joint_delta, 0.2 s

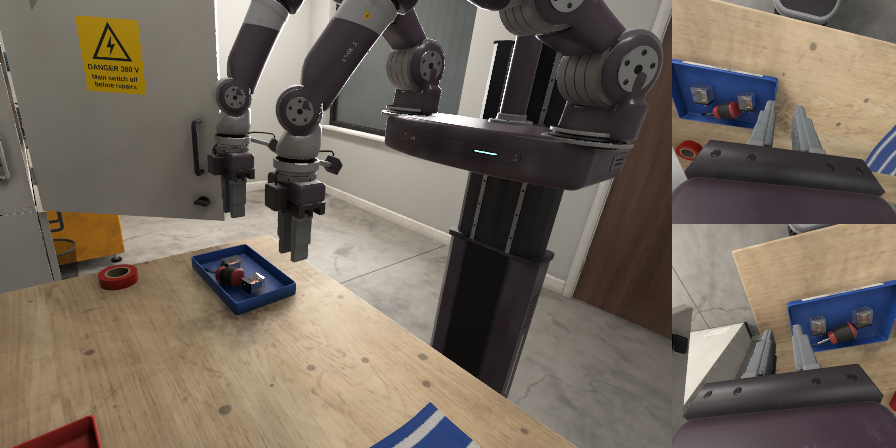R joints 13 41 29 85 0 25 -14, 465 -285 106, 1 0 -100, 0 100 0, 26. L joints -31 57 9 80 1 33 31, 464 -61 105, 0 -1 -100, 0 100 -1, 26. Torso joints 890. Camera 771 402 370, -61 -71 -36, -77 63 7

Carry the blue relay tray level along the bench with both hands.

R502496500504498504500500 L499496500503500504500500
